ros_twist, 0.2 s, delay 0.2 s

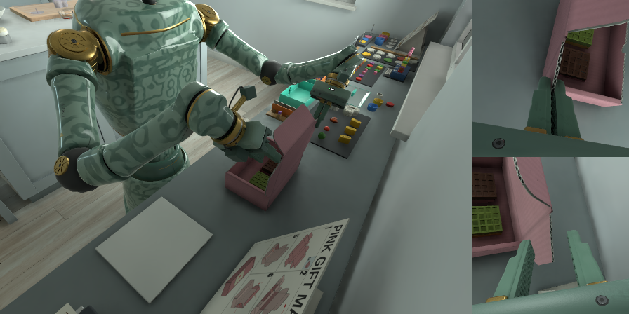R 616 -129 1013, 42 59 -69, 86 -1 52, 36. L 628 168 959, 2 -65 -76, -100 -6 3, 2. Base. Camera 780 -527 1389, -39 63 -67, 81 59 8

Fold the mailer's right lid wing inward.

right_twist: {linear: {x: 0.036, y: -0.008, z: -0.068}, angular: {x: 0.12, y: 1.04, z: 0.15}}
right_gripper: {position: 0.036}
left_twist: {linear: {x: 0.000, y: 0.000, z: 0.000}, angular: {x: 0.00, y: 0.00, z: 0.00}}
left_gripper: {position: 0.000}
cmd_vel: {linear: {x: 0.000, y: 0.000}, angular: {z: 0.00}}
